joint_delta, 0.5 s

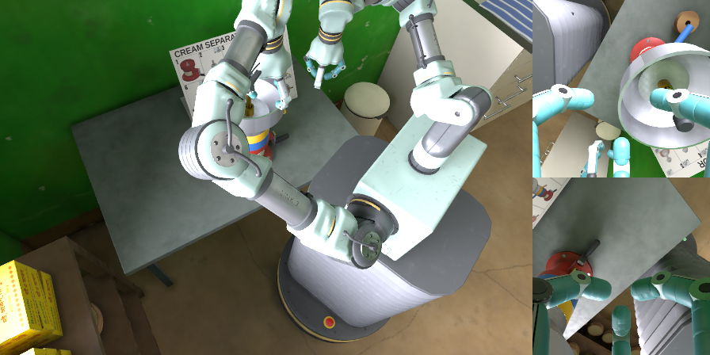R joints 117 39 -87 116 -104 121 45, 390 -160 299, 0 0 -100, -99 12 0, 22, tips 0 -19 132, 16 9 132, -16 10 133. L joints 133 24 -91 93 -90 124 72, 393 74 429, -3 -7 -100, 74 67 -7, 60, tips 0 38 140, 32 -19 139, -33 -19 140. Torso joints 284. Base. Camera 47 527 1055, 29 -38 -88, -76 -64 3

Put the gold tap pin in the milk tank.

done
